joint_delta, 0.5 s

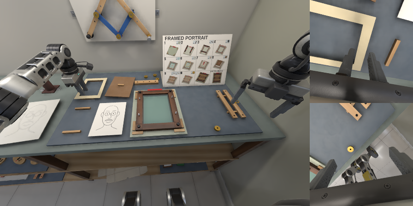R joints 96 83 -90 119 -87 94 -109, 349 -361 174, 0 0 -100, -57 -82 0, 110. L joints 70 29 -54 39 59 -92 -86, 594 351 66, -1 0 -100, -100 -1 1, 28. Torso joints 400. Base. Head -3 48. Camera 119 -5 472, 67 -4 -74, -6 -100 0

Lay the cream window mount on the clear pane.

L488498500502497514503508
